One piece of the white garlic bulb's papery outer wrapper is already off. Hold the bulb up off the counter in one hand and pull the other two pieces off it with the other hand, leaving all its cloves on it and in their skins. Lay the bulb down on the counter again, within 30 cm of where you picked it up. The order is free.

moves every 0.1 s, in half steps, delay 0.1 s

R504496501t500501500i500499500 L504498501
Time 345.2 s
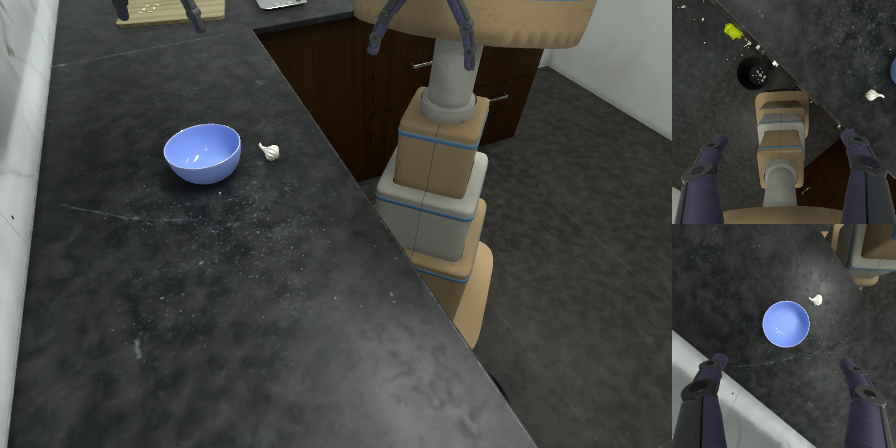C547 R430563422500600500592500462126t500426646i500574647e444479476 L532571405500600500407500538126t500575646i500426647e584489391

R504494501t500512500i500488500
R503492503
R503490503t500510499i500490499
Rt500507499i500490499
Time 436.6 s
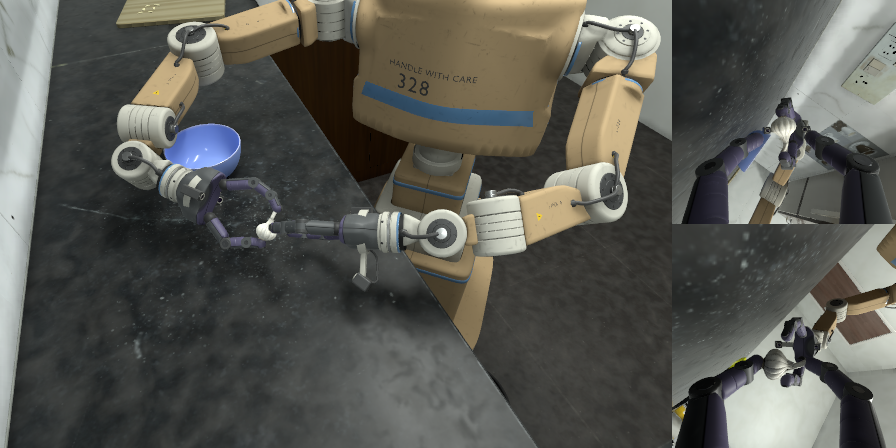C547 R471621364590522462543436564046t500469646i500531647e433589450 L480621360404518520474422444048t500533646i500468647e598613371

L512494503489502495500
R503496503498498501500 L517490505478506490500e501478490
R508496502488492507500 L520486503472506488500
R512500503477488515500 L518486503472506488500
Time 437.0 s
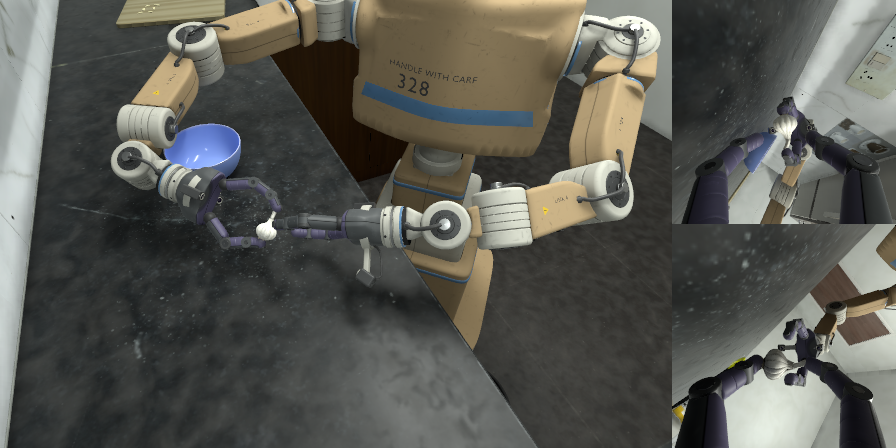C547 R471621365590522463542438566046t500469646i500531647e433589450 L482620360405524520469418453048t500533646i500468647e598611370

R514500504472484519500 L518486503470508488500
R512500503472484519500 L517490505472508488500
R512500503471484517500 L517490505472506488500
R514500504471484517500 L515492504472506488500
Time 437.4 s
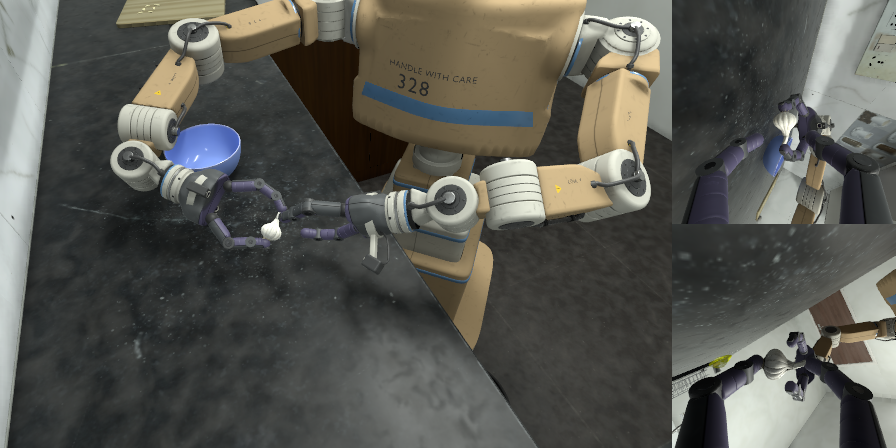C547 R473622365591527468541458581046t500469646i500531647e435587448 L486618361409537518460413472048t500533646i500468647e600605367

R514500504470484519500 L513492506473508486500
R514502504472484519500 L511494507473508486500
R514502504472484519500 L508494508472508488500
R514504504470484519500 L506496508472506488500
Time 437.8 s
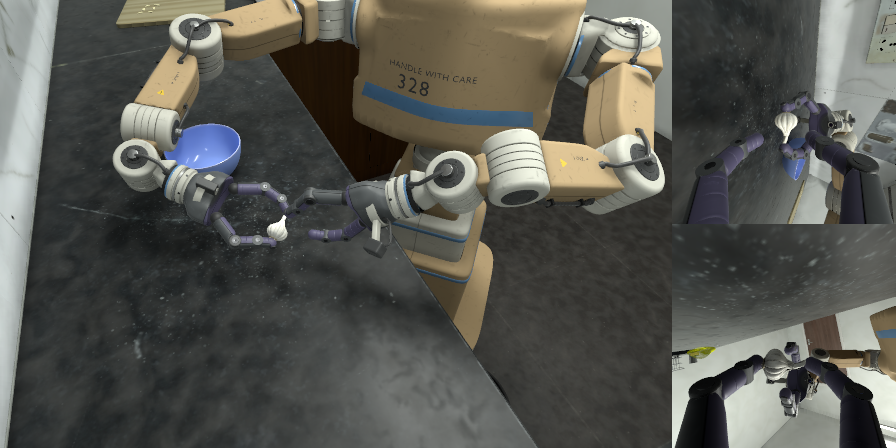C547 R475623365591532473534482592046t500469646i500531647e436584445 L488618361413548514451413493048t500533646i500468647e599598366

R514504504470484519500 L504498507472506488500
R512504503473484517500 L502500507472506488500
R514504504472484519500 L504502507472508488500
R514506504472484519500 L504502507472508488500
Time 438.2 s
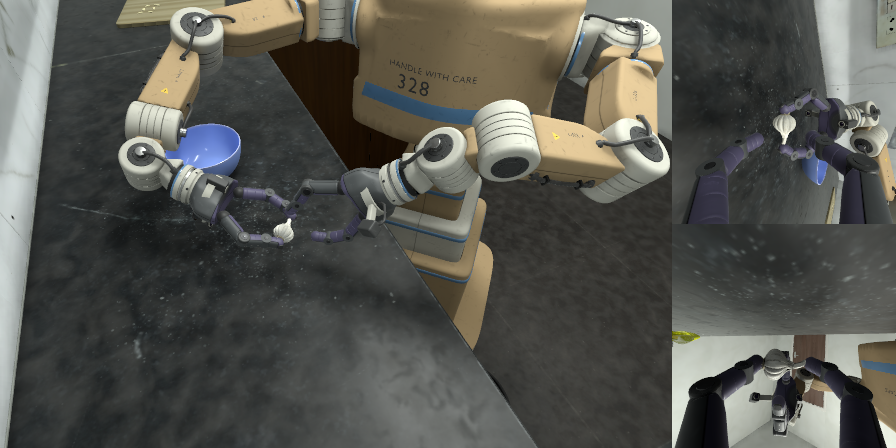C547 R477624366589539476523506597046t500469646i500531647e437581444 L488618362419558508444418513048t500533646i500468647e597591366

R514506504470484519500 L502500507472506488500
R512506503473484517500 L502502507474506489500
R508502502483490510500 L503500505484504491500
R506498502
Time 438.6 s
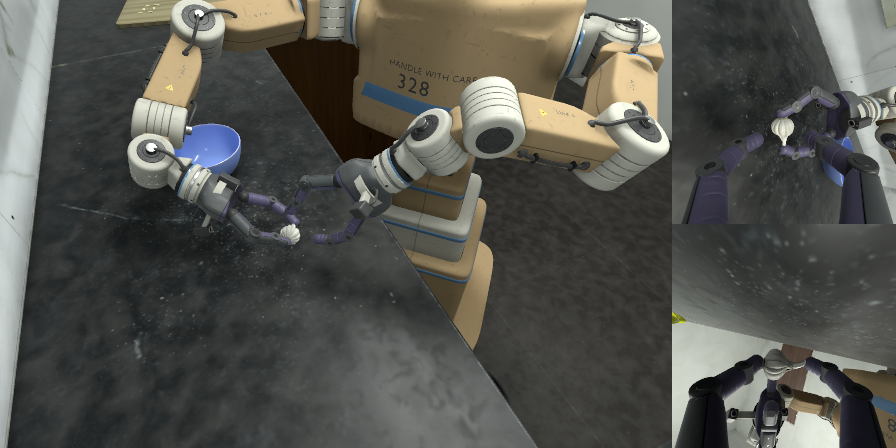C547 R479627366586545478510528596046t500469646i500531647e438577443 L488620363424565500438427531048t500533646i500468647e594586366

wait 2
Li500499500
Lt500506502i500494502
Lt500520503i500480503
Lt500532502i500469502
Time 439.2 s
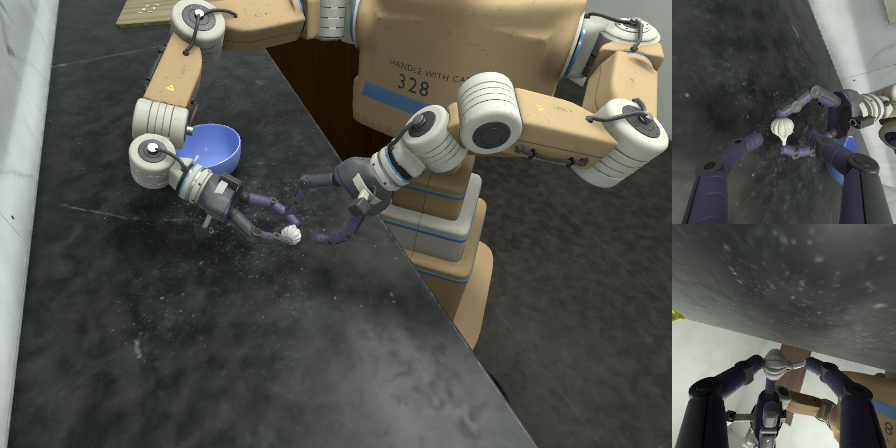C547 R479627366586545478509529595046t500469646i500531647e438577443 L488620363424566500438428531051t500534647i500467647e594585367

Lt500533498i500468498
Li500476496
Lt500510497
hold
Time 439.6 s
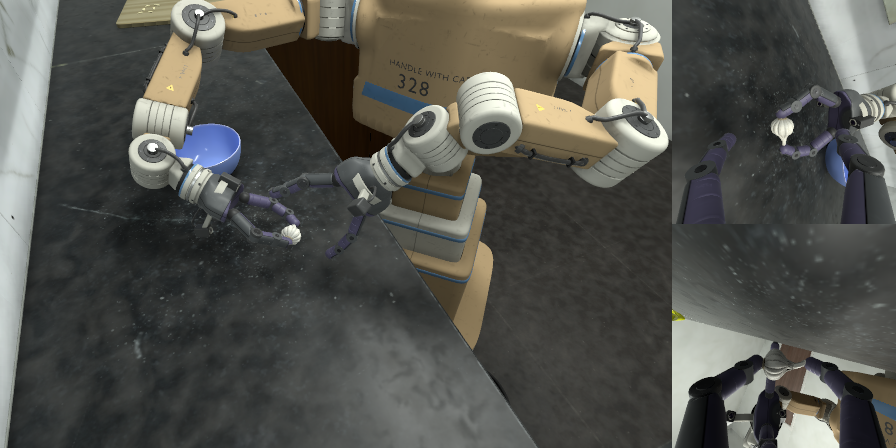C547 R479627366586545478510529595046t500469646i500531647e438577443 L488620363424566500438428531123t500571647i500432648e594585367

hold
Rt500506499i500491498 Lt500495500i500506500
Rt500509499i500487497 Lt500487500i500512500
Rt500509498 Li500512500
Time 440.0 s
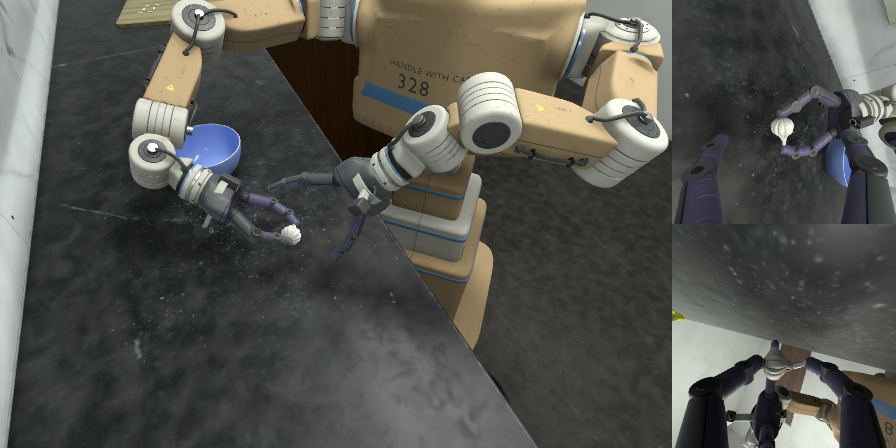C547 R479627366586545478510529595046t500469646i500531646e438577443 L488620363424566500438428531126t500573646i500428647e594585367

Rt500509498i500486497 Lt500491499i500511499
Lt500494500i500511500
Lt500495500i500512500
Lt500494500i500512500
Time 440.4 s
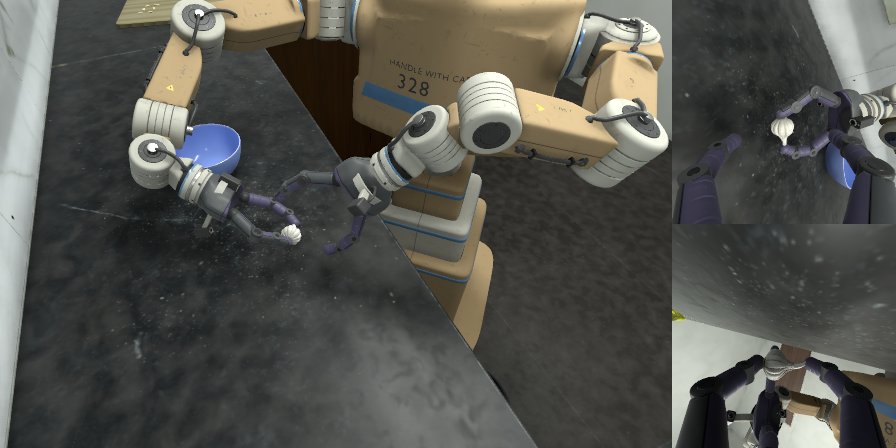C547 R479627366586545478510529595045t500469646i500531646e438577443 L488620363424566500438428531099t500559646i500444647e594585367

Lt500493500i500512496
Lt500492500i500512491
Lt500492500i500513485
Lt500492497i500511488
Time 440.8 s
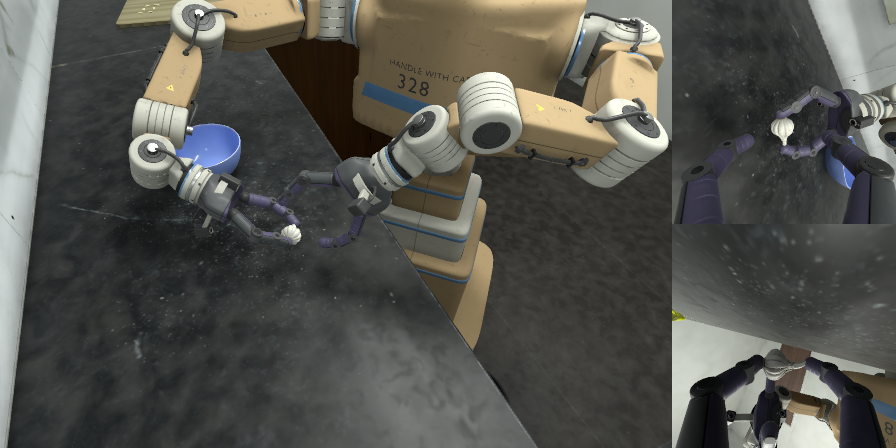C547 R479627366586545478510529595045t500469646i500531646e438577443 L488620363424566500438428531077t500552646i500458644e594585367

Lt500492494i500509493
Lt500492491i500503498
Lt500488487i500503499
Lt500489490
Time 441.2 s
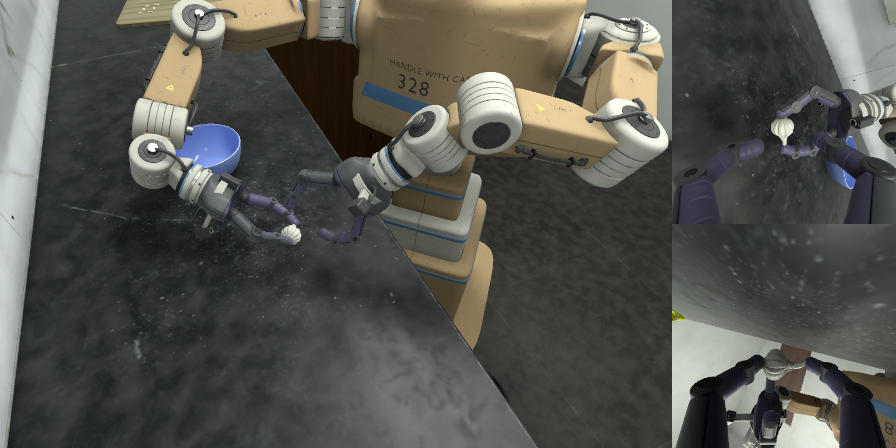C547 R479627366586545478510529595045t500469646i500531646e438577443 L488620363424566500438428531051t500539640i500472631e594585367

Lt500492494
Lt500501503i500503499
Lt500507504i500501500
Lt500501498i500500501
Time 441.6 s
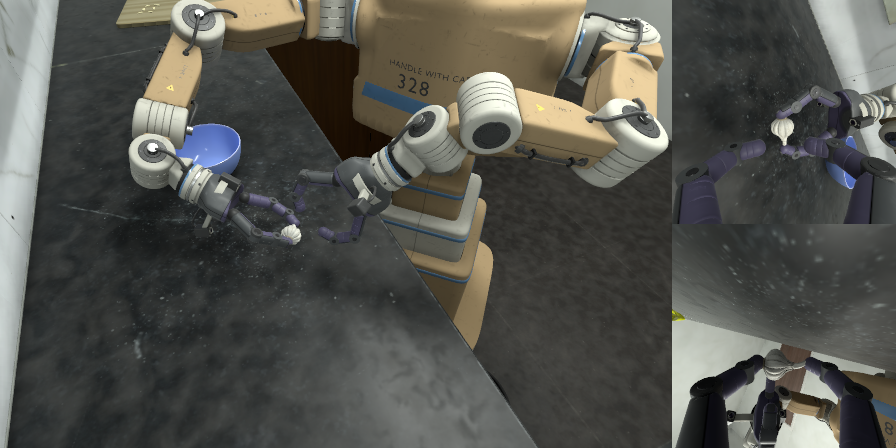C547 R479627366586545478510529595045t500469646i500531646e438577443 L488620363424566500438428531039t500529632i500474630e594585367

Lt500497496i500499501
hold
Lt500498499
L502498501t500497500
L496504501
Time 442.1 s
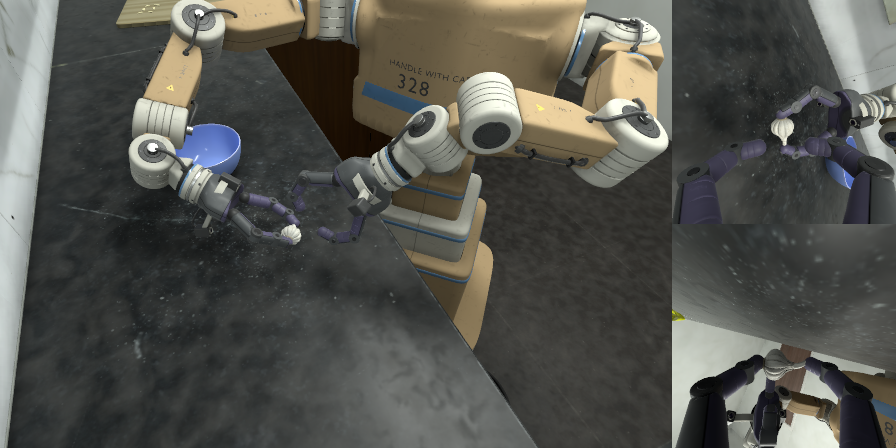C547 R479627366586545478510529595045t500469646i500531646e438577443 L488620363424566500438428531039t500529630i500474631e594585367

L489510501498500501500
L487512501
L487512501
L489512501500498500500
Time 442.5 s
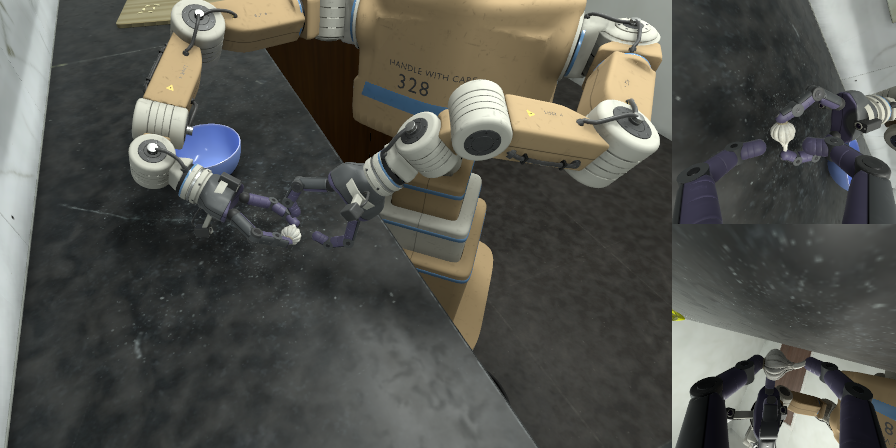C547 R479627366586545478510529595045t500469646i500531646e438577443 L485622363424565499438428532037t500527630i500474631e592586368

L491510502
L491508502
L491506502
L493504502
